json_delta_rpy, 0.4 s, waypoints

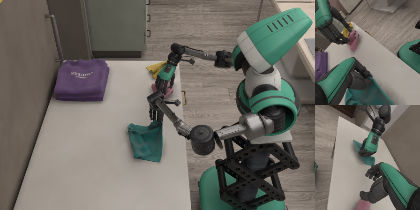R 451 -222 940, 1 1 -100, 57 82 1, 47, tips 15 16 124, 21 78 126, 4 78 126, -13 78 122, -28 80 109. L 490 -37 879, 2 20 -98, 11 97 20, 0, tips 15 -37 126, 21 -51 126, 5 -52 126, -13 -47 122, -28 -49 109. Base. Camera 498 1239 2139, 0 -74 -67, -100 -1 1

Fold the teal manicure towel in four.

{"right": {"position": {"x": 0.0, "y": 0.1, "z": 0.0}, "grip": 0.50, "thumb": {"thumb_x": 0.0, "thumb_y": -0.3, "thumb_z": 0.0}, "index": {"index_x": -0.2, "index_y": -0.8, "index_z": 0.0}, "middle": {"middle_x": 0.0, "middle_y": -0.7, "middle_z": 0.0}, "ring": {"ring_x": 0.0, "ring_y": -0.2, "ring_z": 0.0}, "little": {"little_x": 0.0, "little_y": -0.2, "little_z": 0.0}}, "left": {"position": {"x": -10.5, "y": -21.9, "z": -32.3}, "rotation": {"roll": 8.7, "pitch": -1.0, "yaw": -0.1}, "thumb": {"thumb_x": 6.0, "thumb_y": -46.0, "thumb_z": -26.0}, "index": {"index_x": -3.4, "index_y": 25.2, "index_z": -12.7}, "middle": {"middle_x": 0.4, "middle_y": 12.8, "middle_z": -6.7}, "ring": {"ring_x": 0.0, "ring_y": 0.1, "ring_z": 0.0}, "little": {"little_x": 0.1, "little_y": -0.6, "little_z": 0.0}}, "base": {"forward": 0.0, "left": -0.1, "turn_left": 0.0}}
